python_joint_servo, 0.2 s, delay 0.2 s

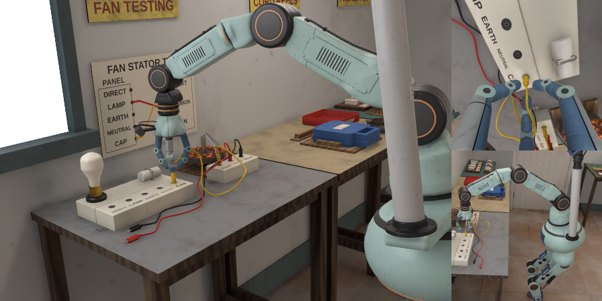R joints -14 45 64 -3 62 63, 601 155 98, 1 0 -100, 67 -74 1, 24, tips 0 -20 147, 17 10 147, -18 10 147. Torso joints 259. Base. Camera -407 1021 517, 65 -71 -28, -74 -67 -5
arm.servo_j([-0.248, 0.783, 1.121, -0.044, 1.081, 1.099])
arm.gripper.move(0.024)
arm.move_thumb(0.000, -0.020, 0.147)
arm.move_index(0.017, 0.010, 0.147)
arm.move_middle(-0.018, 0.010, 0.147)
torso.move(0.259)
base.move(0.000, 0.000, 0.000)

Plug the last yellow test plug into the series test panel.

arm.servo_j([-0.249, 0.791, 1.126, -0.044, 1.070, 1.101])
arm.gripper.move(0.016)
arm.move_thumb(0.000, -0.014, 0.147)
arm.move_index(0.012, 0.007, 0.147)
arm.move_middle(-0.014, 0.008, 0.147)
